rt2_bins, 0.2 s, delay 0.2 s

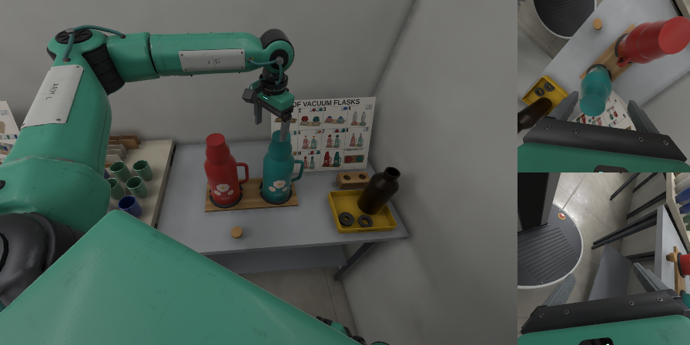R 219 -60 -6, -5 73 -68, 32 65 69, 110. L 589 235 333, -1 1 -100, 37 93 0, 94. Base. Head 27 50. Camera 122 36 738, 57 29 -77, 45 -89 0

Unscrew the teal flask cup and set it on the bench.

0 128 128 128 128 128 128 0 130 124 127 128 127 127 37 128 128 128 128 128
